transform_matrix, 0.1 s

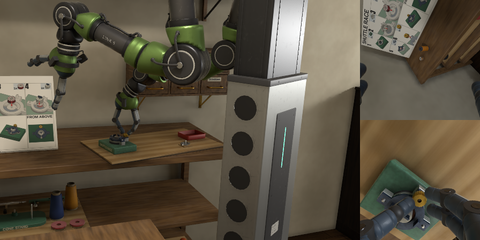R 520 -117 79, 0 0 -100, -88 -47 0, 13, tips 0 -15 145, 12 14 147, -12 15 146. L 451 300 310, 77 0 -64, -64 0 -77, 126, tips 0 75 145, 12 -74 147, -12 -74 147. Base. Camera -605 1052 512, 58 -78 -23, -80 -60 5
right matrix: 0.474 -0.880 -0.002 0.520 -0.880 -0.474 0.000 -0.117 -0.001 0.002 -1.000 0.079; gripper: 0.013; thumb: 0.000 -0.015 0.145; index: 0.012 0.014 0.147; middle: -0.012 0.015 0.146
left matrix: -0.001 -0.644 0.765 0.451 -1.000 -0.001 -0.001 0.300 0.001 -0.765 -0.644 0.310; gripper: 0.126; thumb: 0.000 0.075 0.145; index: 0.012 -0.074 0.147; middle: -0.012 -0.074 0.147
base: 0.000 0.000 0.000

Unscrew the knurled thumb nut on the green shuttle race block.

right matrix: 0.476 -0.880 0.000 0.520 -0.880 -0.476 -0.002 -0.116 0.002 0.001 -1.000 0.079; gripper: 0.011; thumb: 0.000 -0.013 0.145; index: 0.012 0.011 0.147; middle: -0.012 0.013 0.146
left matrix: 0.000 -0.644 0.765 0.451 -1.000 -0.001 -0.001 0.300 0.001 -0.765 -0.644 0.310
